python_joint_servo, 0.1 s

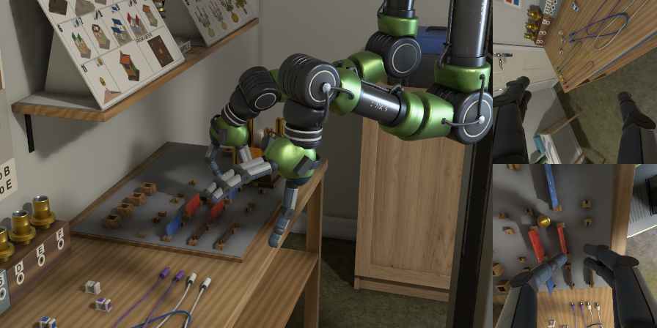R joints -22 -3 92 -31 -61 -128, 486 -109 111, 1 -1 -100, -93 37 -1, 23, tips 0 -21 145, 12 20 147, -12 20 146. L joints 29 -7 121 1 -109 -5, 463 423 270, 64 28 -71, -65 -29 -70, 126, tips 0 75 145, 12 -74 147, -12 -74 147. Torso joints 749. Base. Camera 497 1504 790, -3 -93 -37, -100 3 0
right.servo_j([-0.384, -0.051, 1.612, -0.541, -1.069, -2.230])
right.gripper.move(0.023)
right.move_thumb(0.000, -0.021, 0.145)
right.move_index(0.012, 0.020, 0.147)
right.move_middle(-0.012, 0.020, 0.146)
left.servo_j([0.502, -0.118, 2.113, 0.009, -1.909, -0.080])
left.gripper.move(0.126)
left.move_thumb(0.000, 0.075, 0.145)
left.move_index(0.012, -0.074, 0.147)
left.move_middle(-0.012, -0.074, 0.147)
torso.move(0.749)
base.move(0.000, 0.000, 0.000)

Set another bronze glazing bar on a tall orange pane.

right.servo_j([-0.378, -0.058, 1.620, -0.537, -1.065, -2.235])
right.move_thumb(0.000, -0.020, 0.145)
right.move_index(0.012, 0.020, 0.146)
left.servo_j([0.496, -0.125, 2.125, 0.007, -1.911, -0.075])
base.move(0.013, 0.035, 0.000)
